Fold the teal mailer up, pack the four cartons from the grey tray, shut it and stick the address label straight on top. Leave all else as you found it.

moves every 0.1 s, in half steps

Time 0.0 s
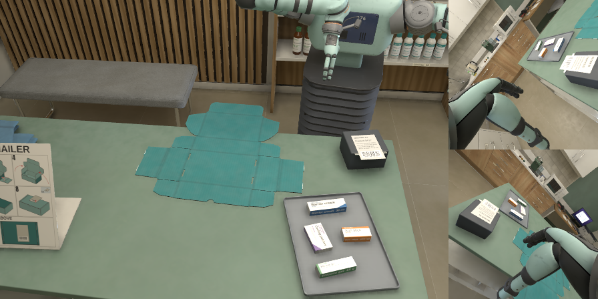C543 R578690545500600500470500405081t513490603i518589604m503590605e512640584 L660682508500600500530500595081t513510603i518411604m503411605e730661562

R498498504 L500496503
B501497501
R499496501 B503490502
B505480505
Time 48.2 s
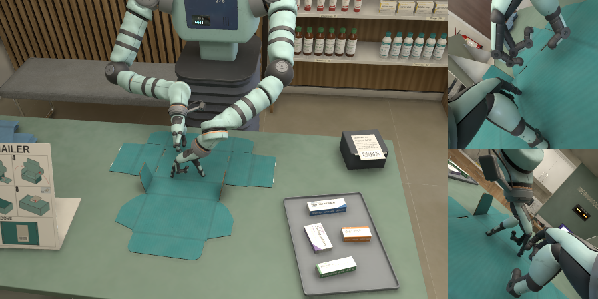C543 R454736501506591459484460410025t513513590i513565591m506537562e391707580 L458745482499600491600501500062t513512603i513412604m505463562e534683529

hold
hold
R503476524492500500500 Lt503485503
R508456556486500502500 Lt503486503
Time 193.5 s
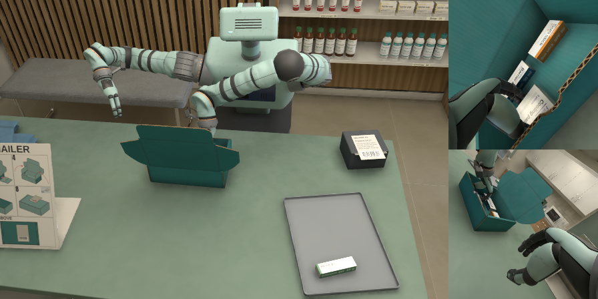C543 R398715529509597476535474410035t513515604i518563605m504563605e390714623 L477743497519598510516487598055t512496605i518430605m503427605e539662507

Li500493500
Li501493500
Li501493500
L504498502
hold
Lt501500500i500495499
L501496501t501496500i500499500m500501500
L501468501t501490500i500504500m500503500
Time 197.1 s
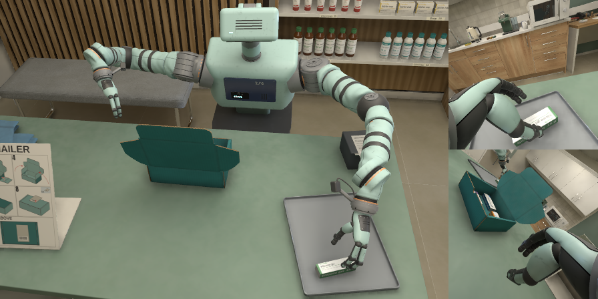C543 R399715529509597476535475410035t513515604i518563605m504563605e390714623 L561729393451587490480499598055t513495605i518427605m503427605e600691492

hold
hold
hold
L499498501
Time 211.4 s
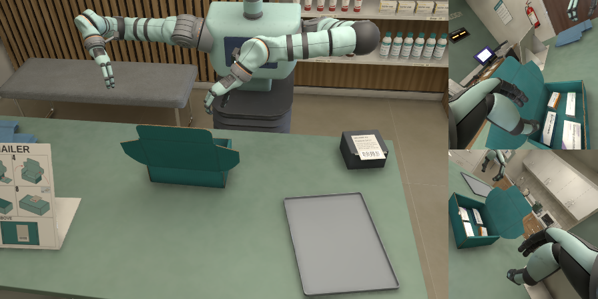C543 R399685530509596475535473410035t513515604i518563605m504563605e388684625 L485686493478597509578512562036t513485605i518437605m504436605e587641505

R504456502e497452500 L503458500e498466510
R501460501e497456500 L503460500e497470508
R501464501500500500500e497462500 L503464500e498474507
R503468500e499466499 L503468500e497476506
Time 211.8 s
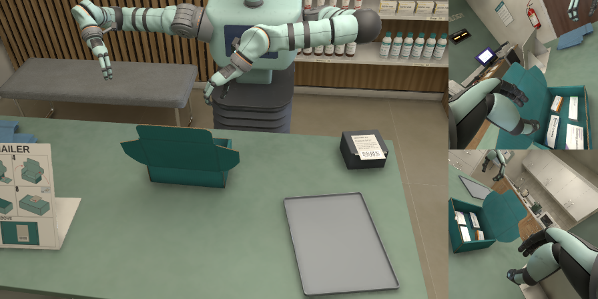C543 R399678530509596475535473410035t513515604i518563605m504563605e387674626 L485678493478597509578512562036t513485605i518437605m504436605e587634507

R503460500e497460497 L501462501e498470507
R503458503e497456500 L503460503e498468507
R503460503e497456500 L504460502e497470506
R503456500501500501500e497454497 L503458500e497470506
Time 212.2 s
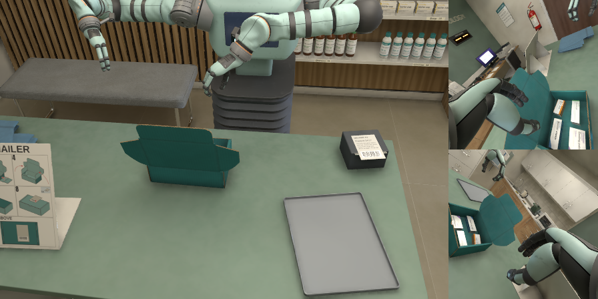C543 R399669529509596475535473410035t513515604i518563605m504563605e387665626 L485669493478597509578512562036t513485605i518437605m504436605e587627509

R503458500e497454497 L503460500e496470504
R503468500e500460503 L503470500e497474503
R503478500 L503480500501500499500e496484501
R501488501500500500500 Le499500499
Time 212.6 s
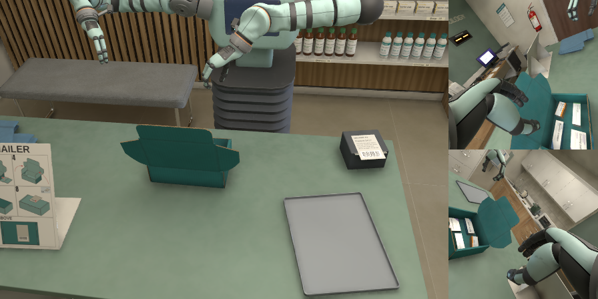C543 R399663529509597476535474410035t513515604i518563605m504563605e387657626 L485664492479597509578511562036t513485605i518437605m504436605e587622510

hold
R503494500
hold
L503494503
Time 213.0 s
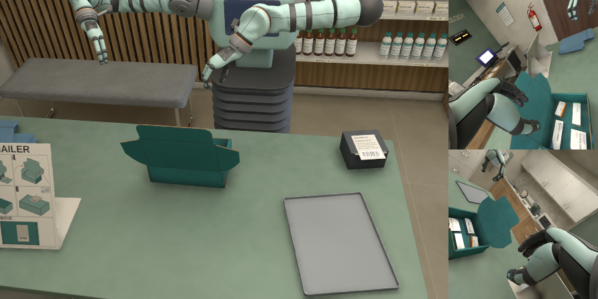C543 R398663529509597476535474410035t513515604i518563605m504563605e386657626 L485664492479597510578511562036t513485605i518437605m504436605e587623510

hold
B500495500
B499483500
B497469499
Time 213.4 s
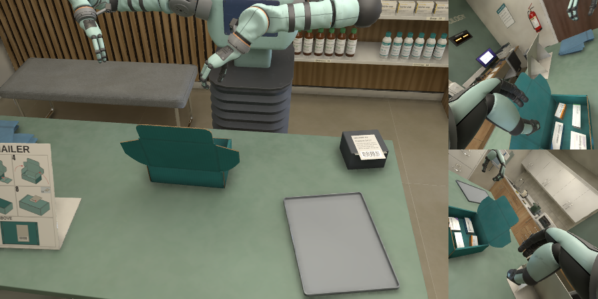C543 R396662530508597476535475410035t513515604i518563605m504563605e383657627 L482664493478597510578511562036t513485605i518437605m504436605e583622510

B496457499
B496449499
B496446499
B496448499
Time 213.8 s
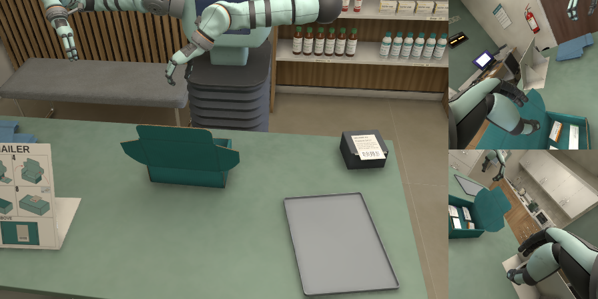C543 R373663535509597476535474410035t513515604i518563605m504563605e363657632 L460664498479597509578511562036t513485605i518437605m504436605e562622515

B497454499
B498465499
B498478499
hold
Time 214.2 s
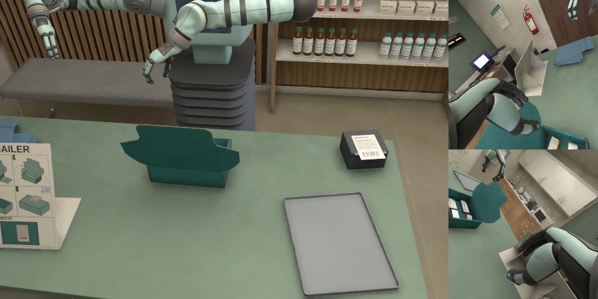C543 R357663539509597476534474410035t513515604i518563605m504563605e347656636 L444664502479597509578511561036t513485605i518437605m504436605e548623519

hold
hold
hold
hold
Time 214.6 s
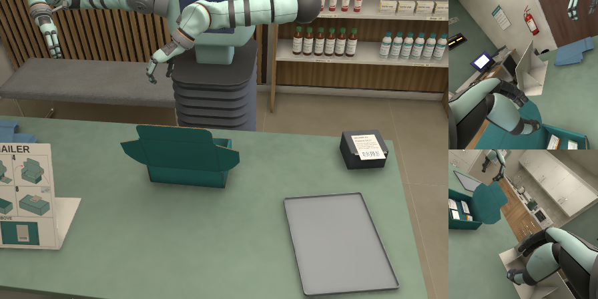C543 R360662539509597476535474410035t513515604i518563605m504563605e347656636 L446664501479597510578511561036t513485605i518437605m504436605e547622519

hold
hold
hold
hold
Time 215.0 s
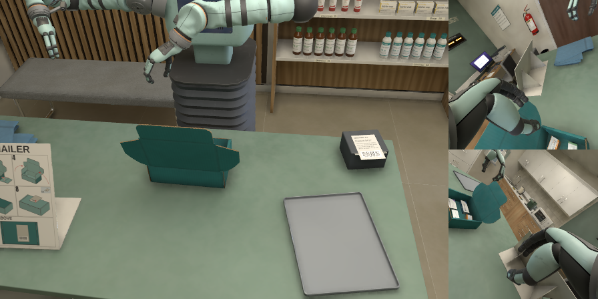C543 R358663539509597476534474410035t513515604i518563605m504563605e347657636 L444664502479597509578511561036t513485605i518437605m504436605e547622519

hold
R529514484497490506500t500503500i500498500m500497500 L538514494492508497500t500497500i500503500m500503500
R555534465497478511500t500508499i500494499m500497499 L574532489485516492500t500490498i500506499m500503499
R578544452495470515500t500501500i500498500m500498500 L600544484481520491500t500498500i500502500m500502500
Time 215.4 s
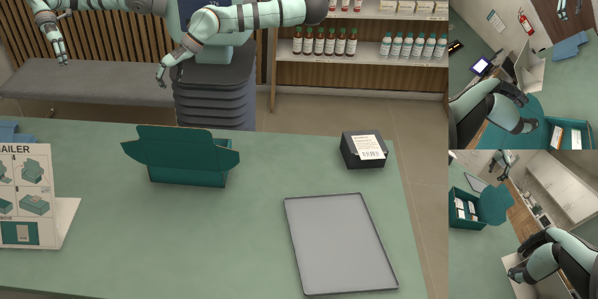C543 R364667535507597475543475413031t513518604i518561605m504561605e346656633 L452668500482598505582512556031t513482605i518439605m504438605e554625519

R591550446494466517500t500507499i500495499m500497499 L615550481478522491500t500490498i500506499m500504499
R594552443495466518500t500498500i500502500m499500500 L621554481476524489500t500503501i500499501m500501501
R593552444494466520500 L621554481475524488500
R589554446492464518500t500497501m500501501 L617554482475524488500
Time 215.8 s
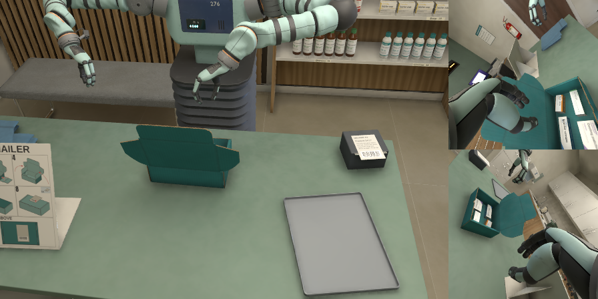C543 R386681521499596473569481430029t513519604i518560605m503560605e344648618 L481681494490599487592515536028t513481605i518440606m504440606e575633527

R586554445492464515500e501566395 L617554482476524486500
R590554444492464515500 L617554482476524486500
R593552444492466518500 L614552482476522489500
R581544452494470517500 L601546483481520491500
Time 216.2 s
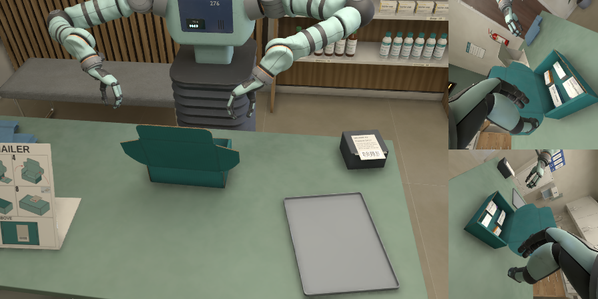C543 R405693508495594468587488452030t513518605i518561605m504561606e346663595 L506693489494595471598511517030t513482605i518440606m504440606e592638540

R567534463495474513500 L584536488483516491500
R538518479495486507500 L547518495489510494500
hold
L497496503
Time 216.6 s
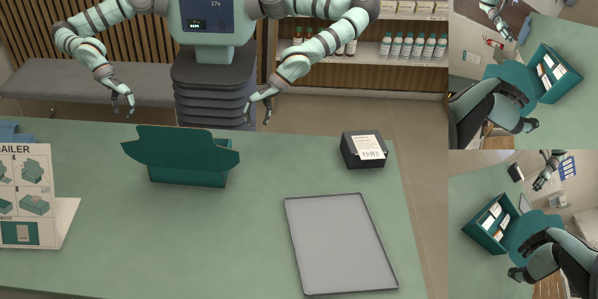C543 R412697504493594465591492460030t513518605i518561605m504561606e351669585 L515697488495594465599509510030t513482605i518440606m504440606e597639546

L497496503
hold
hold
hold
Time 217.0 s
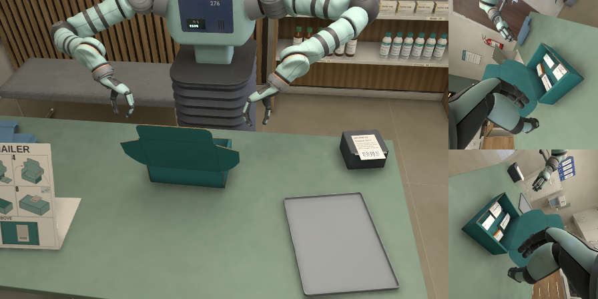C543 R411697504493593465591491460030t513518605i518561605m504561606e351669585 L515697488495594465599509510030t513482605i518440606m504440606e597639546

hold
L497496503
R497498503 L496496504
hold
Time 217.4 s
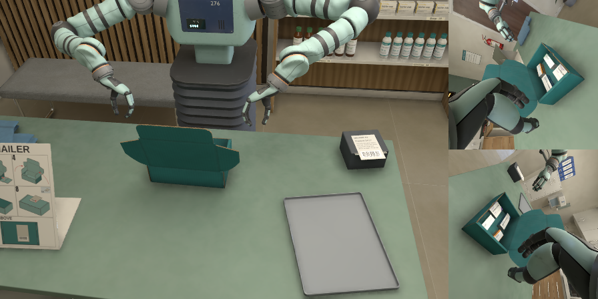C543 R411697504493593465591491460030t513518605i518561605m504561606e351669585 L514697488495594465599509510030t513482605i518440606m504440606e597639545

hold
hold
R504492483497482497500t500497500i500502501m500502500 L492494483499518501500t500501500i500498500m500499500
R507488463496462496500i500503501m500503500 L482490465497536506500t500503500i500496500m500497500
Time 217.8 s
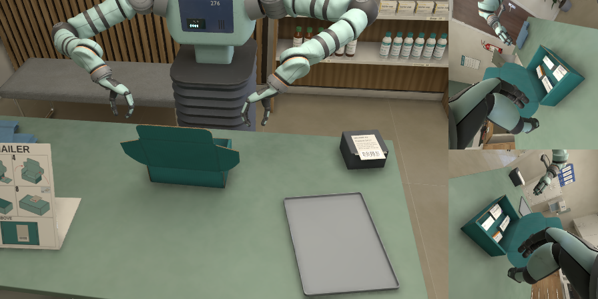C543 R411696501498593464594490469032t513517605i518562606m504562606e351670584 L513696485491593465600509501031t513483605i518439606m504439606e596640544

R506488448493452495500i500502500 L475488452495548507500
R508486441492446494500 L474486445494554508500
R510484440492442494500 L471484445493558510500
R510484440490442495500 L471482448493558510500
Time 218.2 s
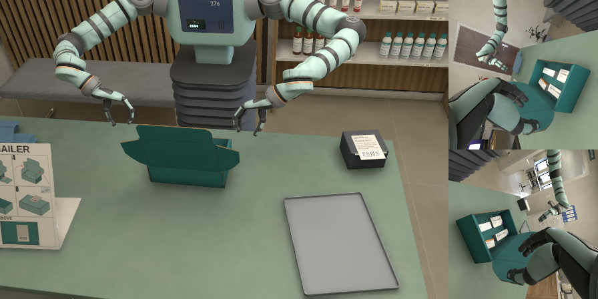C543 R414694488518591462598485511035t513516605i518563605m504564606e360672569 L506694473471591469590515460036t513485605i518436606m504437606e586651533

R510484440489444494500 L472480447493556510500e406546437
R509486442489446494500 L471486448491554508500e387544436
R516508447492458497500 L466510455494542505500e378540447
R523530454494472500500 L463532463497528503500e380530461
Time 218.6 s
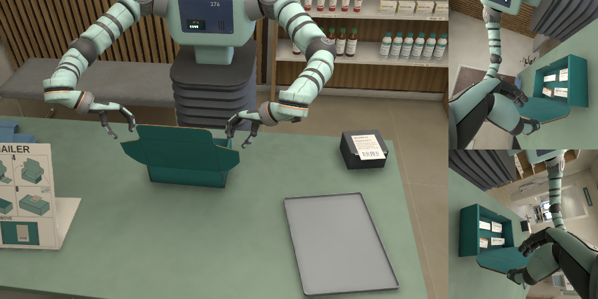C543 R417693476535587466588482544035t513516605i518563605m504564606e376668550 L500693463456587478570518431036t513485605i518436606m504437606e563660521

R524542470497486500500 L467544479497514500500e409526478
R519540485 L473542492e441524492
R511524498500502503500 L487524501
hold
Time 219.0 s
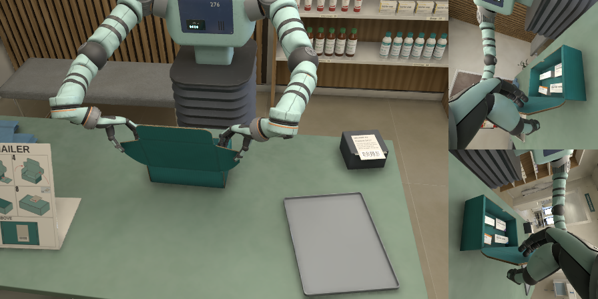C543 R421702471538587468585482550035t513516605i518563605m504564606e386668544 L494702459454587481566518427036t513485605i518436606m504436606e550665518

hold
hold
Rt500504500i500497500m500496500 Lt500495500i500504500m500504500
Rt500506500i500495500m500494500 Lt500493500i500506500m500506500
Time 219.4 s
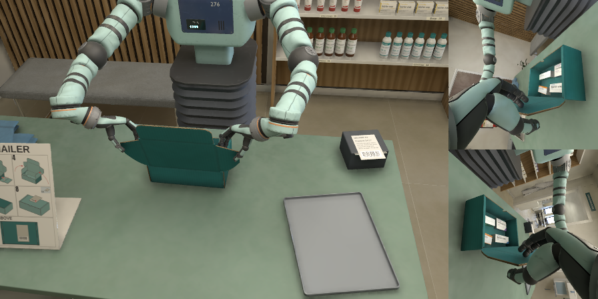C543 R421702471537587467585482550032t513517605i518562605m504562606e386668544 L494702459455587480566518427033t513483605i518438606m504438606e550665518

Rt500506500 Li500506500m500503500
Rt500505500i500495500m500494500 Lt500494499i500507499m500500499
Rt500500499i500495500m500499500 Lt500499499i500507499
Rt500499500i500495500m500499499 Li500506500
